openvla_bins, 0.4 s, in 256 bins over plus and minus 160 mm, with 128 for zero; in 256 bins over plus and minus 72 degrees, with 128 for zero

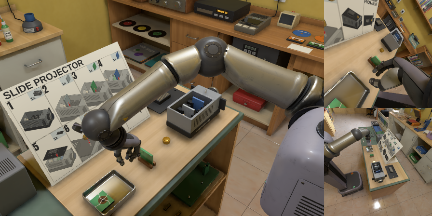R -101 145 766, -8 84 53, 64 -37 67, 14, tips 13 27 104, 20 53 105, 5 54 105, -8 34 54. Base. Camera 1483, 0 -79 -62

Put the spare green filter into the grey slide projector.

156 116 162 138 133 121 58 128 128 128 128 127 128 128 128 128 128 128 128 128 128 128
